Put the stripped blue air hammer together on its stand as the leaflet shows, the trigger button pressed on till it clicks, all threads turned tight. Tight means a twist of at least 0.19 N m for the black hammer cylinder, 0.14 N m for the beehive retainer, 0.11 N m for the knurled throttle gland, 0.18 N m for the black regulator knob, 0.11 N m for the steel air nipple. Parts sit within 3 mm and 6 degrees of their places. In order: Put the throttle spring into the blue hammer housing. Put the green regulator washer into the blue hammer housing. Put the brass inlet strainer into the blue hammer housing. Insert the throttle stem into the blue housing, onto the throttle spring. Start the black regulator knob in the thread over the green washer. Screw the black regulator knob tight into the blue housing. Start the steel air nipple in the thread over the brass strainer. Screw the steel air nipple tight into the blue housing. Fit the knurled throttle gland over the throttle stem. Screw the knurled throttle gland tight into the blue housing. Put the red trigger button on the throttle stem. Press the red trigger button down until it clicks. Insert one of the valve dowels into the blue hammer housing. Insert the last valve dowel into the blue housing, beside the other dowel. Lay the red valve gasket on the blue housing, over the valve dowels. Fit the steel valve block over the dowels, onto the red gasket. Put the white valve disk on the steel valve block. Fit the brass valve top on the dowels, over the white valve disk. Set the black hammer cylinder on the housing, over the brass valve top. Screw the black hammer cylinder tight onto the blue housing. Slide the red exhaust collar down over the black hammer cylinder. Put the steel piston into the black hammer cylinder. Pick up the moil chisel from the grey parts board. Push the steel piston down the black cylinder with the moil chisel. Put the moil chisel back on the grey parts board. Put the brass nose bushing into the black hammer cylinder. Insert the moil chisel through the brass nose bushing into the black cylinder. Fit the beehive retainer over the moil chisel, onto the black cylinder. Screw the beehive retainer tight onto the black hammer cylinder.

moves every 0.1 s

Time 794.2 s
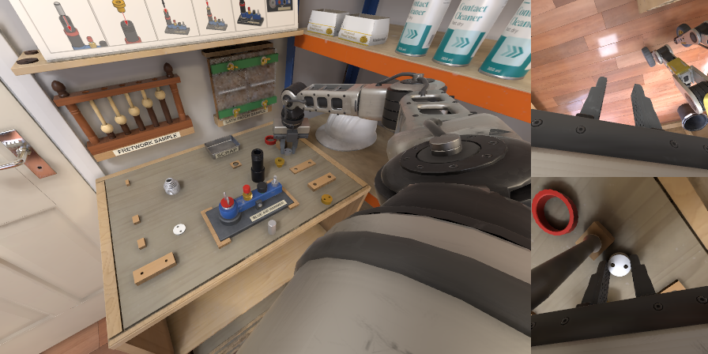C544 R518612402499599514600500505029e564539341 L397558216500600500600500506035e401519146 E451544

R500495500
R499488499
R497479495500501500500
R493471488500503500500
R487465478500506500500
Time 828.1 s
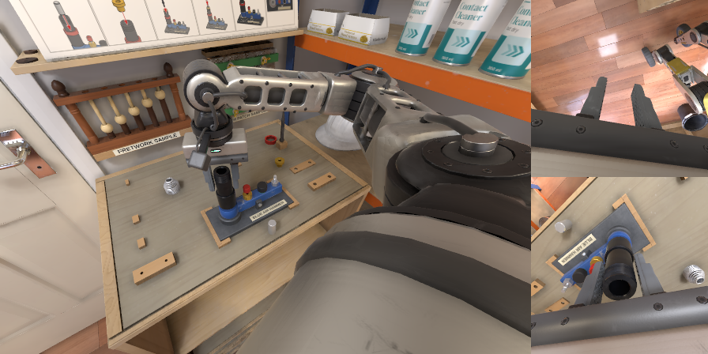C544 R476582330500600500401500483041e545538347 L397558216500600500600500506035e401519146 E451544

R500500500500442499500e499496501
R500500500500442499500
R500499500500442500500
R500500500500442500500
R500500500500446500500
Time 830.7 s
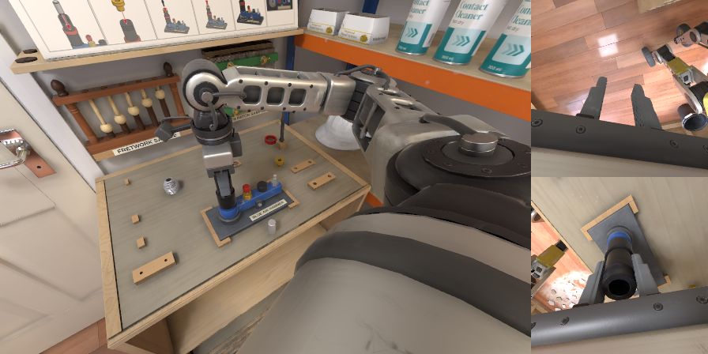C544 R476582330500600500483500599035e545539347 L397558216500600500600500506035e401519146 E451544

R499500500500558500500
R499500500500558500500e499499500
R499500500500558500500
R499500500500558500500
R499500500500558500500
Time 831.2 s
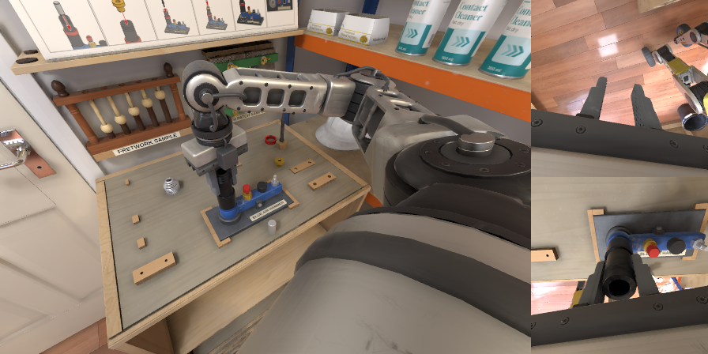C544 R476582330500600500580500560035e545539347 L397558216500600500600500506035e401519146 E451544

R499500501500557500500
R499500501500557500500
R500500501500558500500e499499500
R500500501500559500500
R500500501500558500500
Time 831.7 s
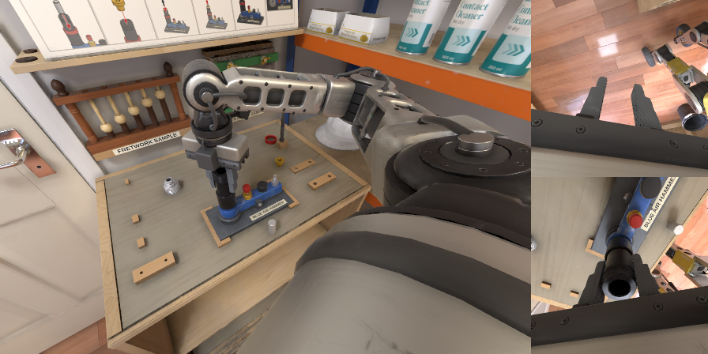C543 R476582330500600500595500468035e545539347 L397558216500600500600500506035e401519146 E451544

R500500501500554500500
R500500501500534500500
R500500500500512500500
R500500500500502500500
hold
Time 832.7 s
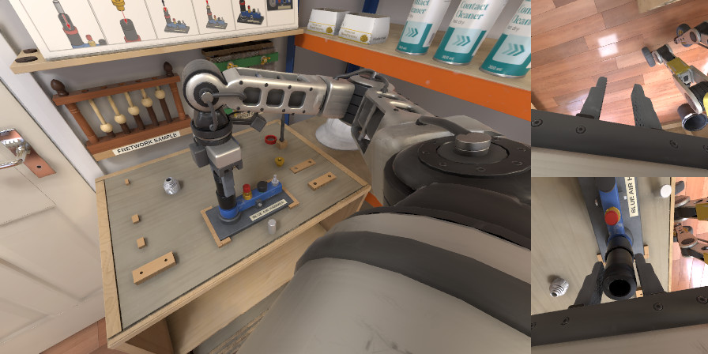C544 R475582330500600500558500418042e545540346 L397558216500600500600500506035e401519146 E451544

R500500500500476500500
R500500500500454500500
R500500500500444500500e502494501
R500500500500442500500
R500499500500442500500
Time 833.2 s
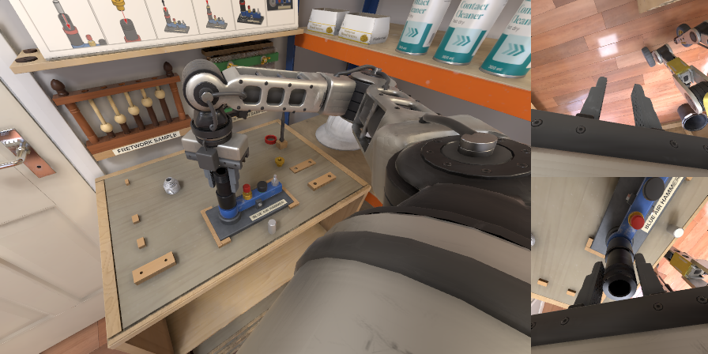C544 R476582330500600500599500483042e545538347 L397558216500600500600500506035e401519146 E451544

R500500500500442500500
R500500500500442500500
R500500500500443500500
R500500500500443500500
R500500500500442500500
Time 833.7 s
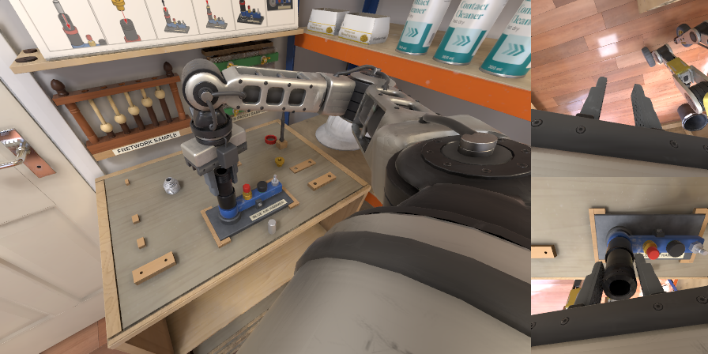C544 R476582330500600500561500579042e545539347 L397558216500600500600500506035e401519146 E451544

R500500500500442500500
R500500500500442500500
R500500500500442500500
R500500500500442500500e503496501
R500500500500442500500
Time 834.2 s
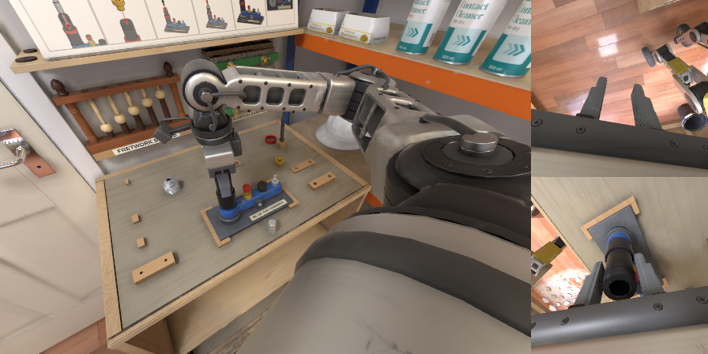C544 R476582330500600500458500591042e545538347 L397558216500600500600500506035e401519146 E451544

R500500500500442500500
R500500500500442500500
R500500500500443500500
R500500500500443500500
R500500500500442500500
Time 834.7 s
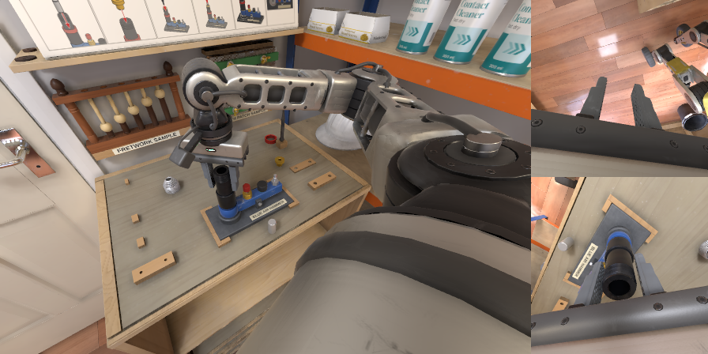C544 R475581330500600500401500516042e545537347 L397557216500600500600500506035e401518146 E451544

R500500500500442499500
R500500500500442499500e501496501
R500500500500442500500
R500500500500442500500
R500500500500442500500
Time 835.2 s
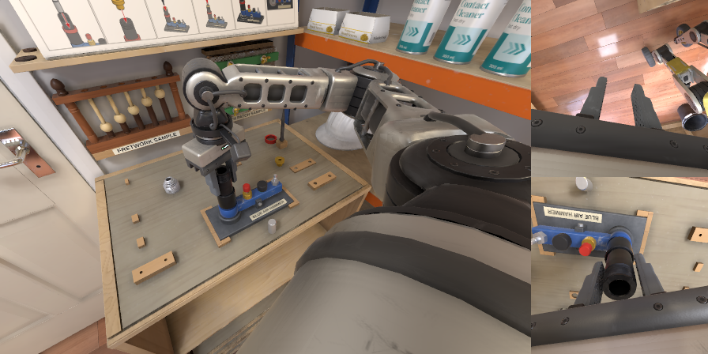C544 R476581330500600500449500414042e545536347 L397557216500600500600500506035e401518146 E451544

R500500501500446500500
R500500500500467500500
R500500500500488500481
hold
hold
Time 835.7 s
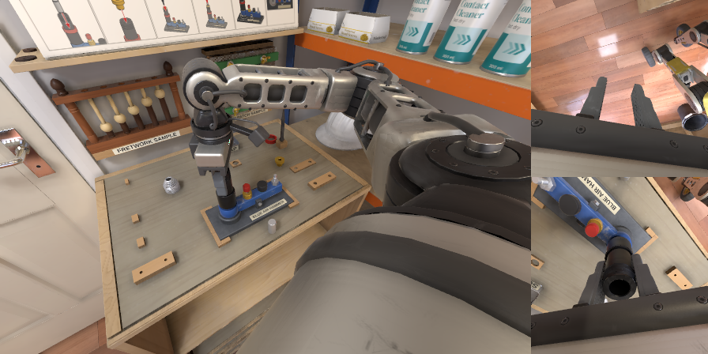C543 R476582330500600500499500400035e545537347 L397557216500600500600500506035e401518146 E451544

hold
R500500500500505500500
R500500500500525500500
R500500500500546500500
R500500500500555500500
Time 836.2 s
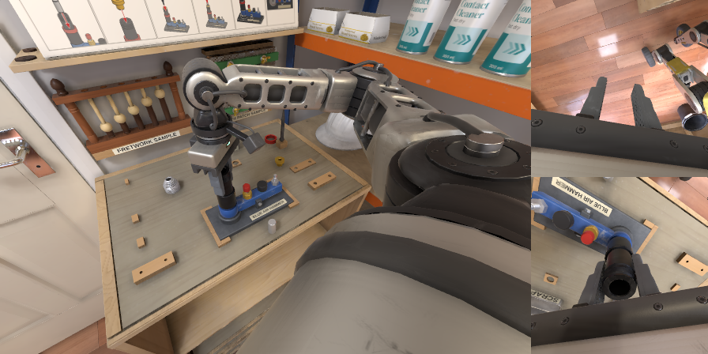C544 R476582330500600500464500407035e545537347 L397557216500600500600500506035e401518146 E451544

R500500500500557500500e500498500
R500500500500558500500
R500500500500558500500
R500500500500558500500
R500500500500558500500
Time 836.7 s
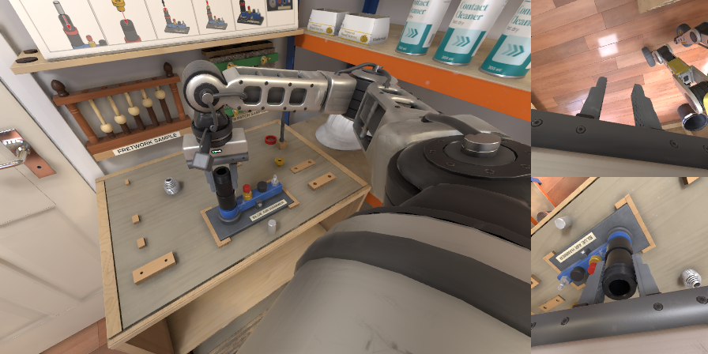C544 R476582330500600500403500477035e545538347 L397558216500600500600500506035e401519146 E451544

R500500500500558500500
R500500500500558500500
R500500500500558500500
R500500500500558500500e499499500
R500500500500558500500
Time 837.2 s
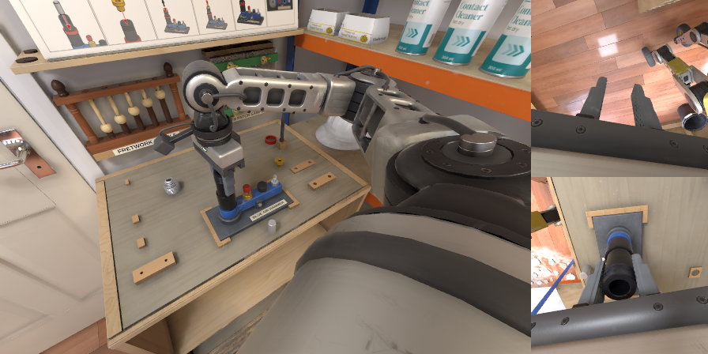C544 R476582330500600500435500576035e545538347 L397558216500600500600500506035e401519146 E451544

R500500500500558500500
R500500500500558500500
R500500500500558500500
R500500500500558500500e499499500
R500500501500558500500
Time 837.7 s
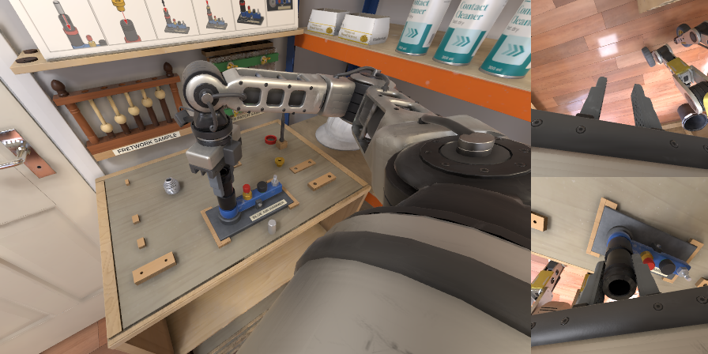C544 R476582330500600500547500588035e545539347 L397558216500600500600500506035e401519146 E451544

R500500501500558500500
R500500501500558500500
R500500501500558500500
R500500501500558500500
R500500501500558500500e500498500
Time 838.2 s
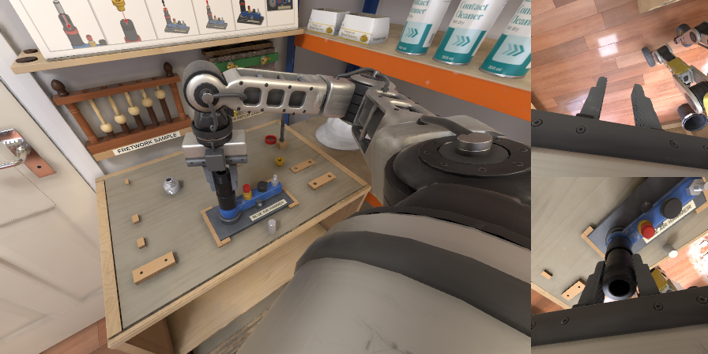C543 R476582330500600500599500511035e545540346 L397558216500600500600500506035e401519146 E451544

R500500501500558500500
R500500501500558500500
R500500501500554500500
R500500501500534500500
hold
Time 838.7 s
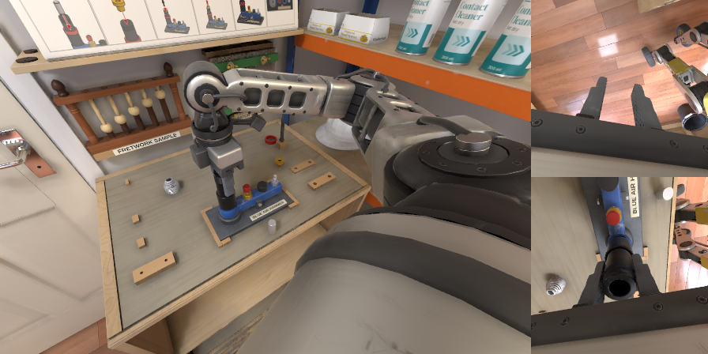C543 R476583330500600500559500419035e545540346 L397558216500600500600500506035e401519146 E451544

hold
hold
R500499501500500500510
R500499501500500500506
hold
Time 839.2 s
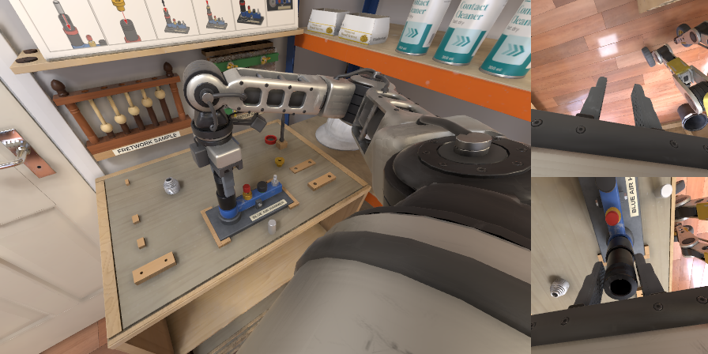C544 R475582331500600500557500418041e545540346 L397558216500600500600500506035e401519146 E451544

hold
R500500499500487500500
R500501499500464500500
R500501500500447500500
R501500500500443500500
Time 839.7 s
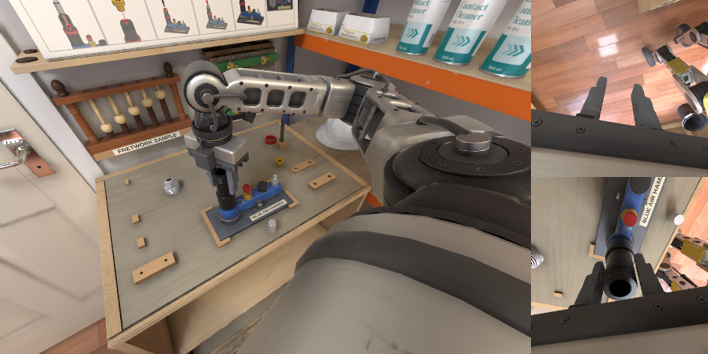C544 R475582330500600500593500462041e545540346 L397558216500600500600500506035e401519146 E451544

R501500500500442500500
R500500500500442500500e501495501
R500500500500442500500
R500499500500442500500
R500500500500442500500
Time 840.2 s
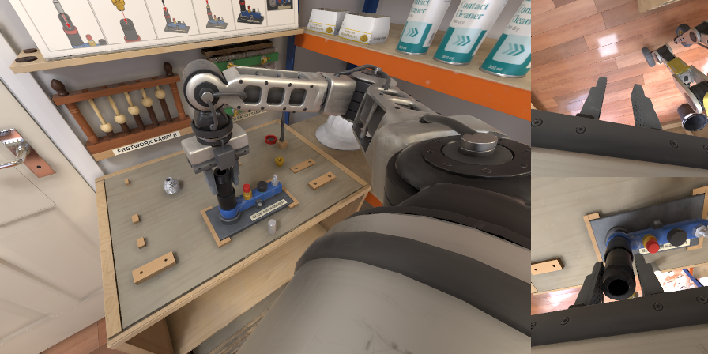C544 R476582330500600500576500565041e545538347 L397558216500600500600500506035e401519146 E451544

R500500500500443500500
R500500500500443500500
R500500500500442501500
R500500500500442501500
R500500500500442500500
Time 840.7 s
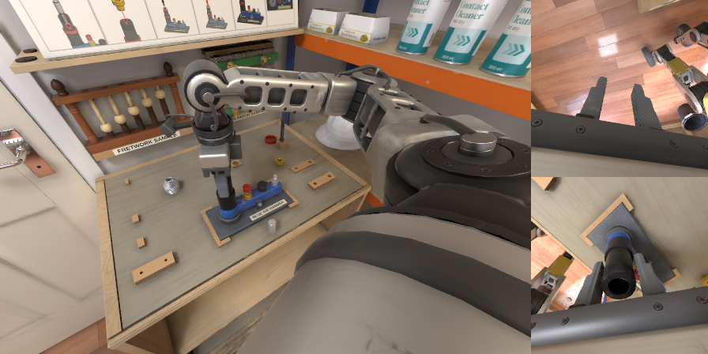C544 R476582330500600500479500598041e545538347 L397558216500600500600500506035e401519146 E451544

R499500500500442500500
R499500500500442500500e501495501
R500500500500442500500
R501500500500443500500
R500500500500443500500
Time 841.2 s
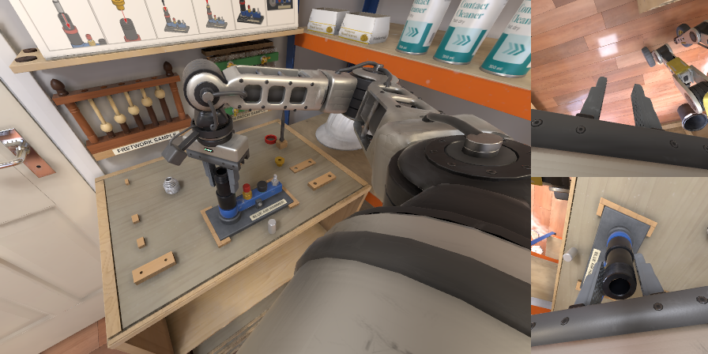C544 R476582330500600500404500527041e545537347 L397558216500600500600500506035e401518146 E451544

R500500500500442500500
R500500500500442500500
R500500500500442500500
R500500500500442500500
R500500500500442500500
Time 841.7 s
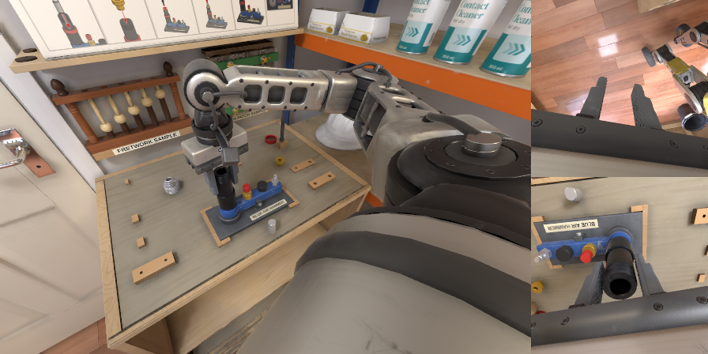C544 R476582330500600500432500427041e545537347 L397558216500600500600500506035e401518146 E451544

R500500500500442500500e499497500
R500500500500443500500
R500500500500456500500
R500501500500478500500
R500500500501494500482
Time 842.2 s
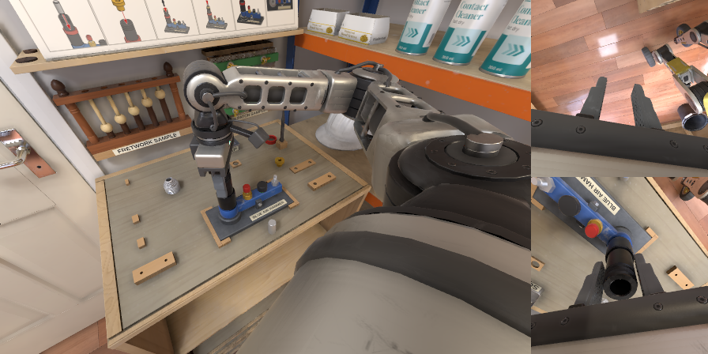C544 R476582330500600500499500400040e545537347 L397558216500600500600500506035e401519146 E451544

hold
hold
hold
R500500501500513500500
R500500501500536500500
R500500501500553500500
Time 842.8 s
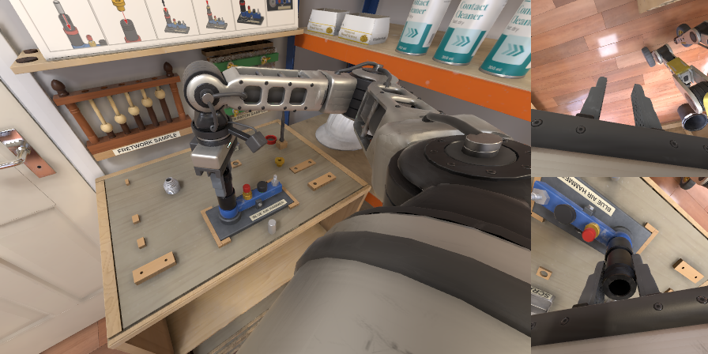C543 R476582330500600500474500403035e545537347 L397558216500600500600500506035e401519146 E451544

R500500501500558500500
R500500501500558500500e499498500
R500500501500558500500
R500500501500558500500
R500500501500559500500
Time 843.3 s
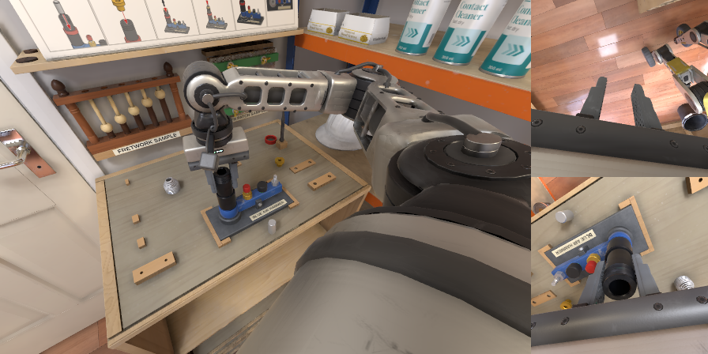C543 R476582330500600500406500467035e545537347 L397558216500600500600500506035e401519146 E451544

R500500501500559500500
R500500501500558500500
R500500501500558500500
R500500501500558500500
R500500501500558500500e499499500
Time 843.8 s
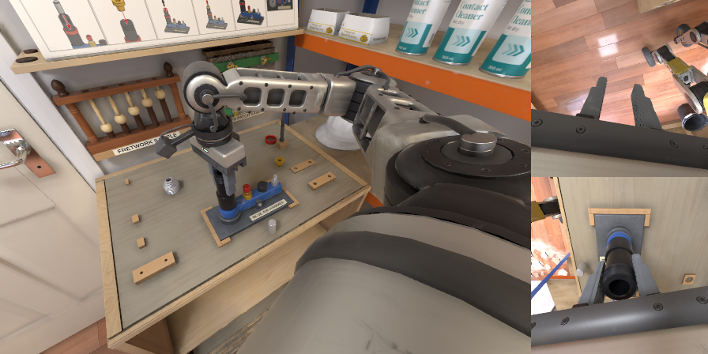C543 R476583330500600500435500576035e545539347 L397558216500600500600500506035e401519146 E451544

R500500501500558500500
R500500501500558500500
R500500501500558500500
R500500501500558500500
R500500501500558500500e500498500
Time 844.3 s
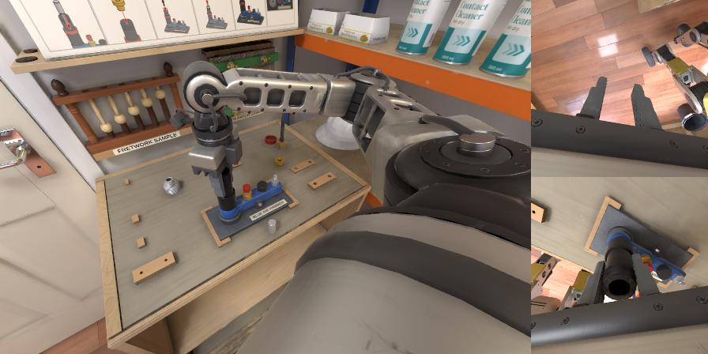C543 R476583330500600500537500593035e545539347 L397558216500600500600500506035e401519146 E451544

R500500501500558500500
R500499501500558500500
R500499501500558500500
R500499501500558500500
R500499501500558500500
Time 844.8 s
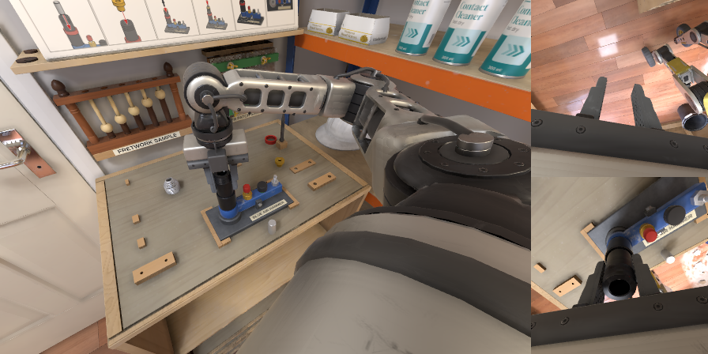C544 R476583330500600500599500511035e545540346 L397558216500600500600500506035e401519146 E451544

R500499501500558500500
R500499501500558500500
R500499501500558500500e499499500
R500499501500545500500
R500499501500522500500
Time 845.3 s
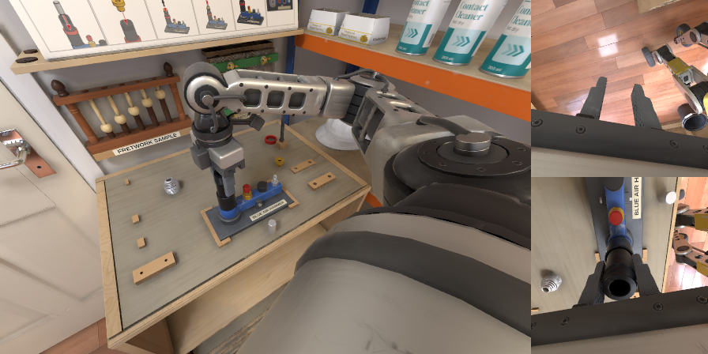C544 R476583330500600500562500421035e545540346 L397558216500600500600500506035e401519146 E451544

R500499501500506500500
hold
hold
R500499501500500500510
R500499501500500500506
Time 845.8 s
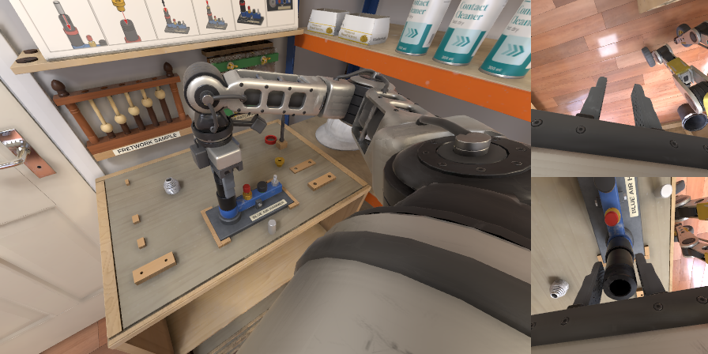C544 R476583331500600500557500418045e545540346 L397558216500600500600500506035e401519146 E451544

hold
hold
R500500499500487500500
R500500499500466500500
R500500500500451500500
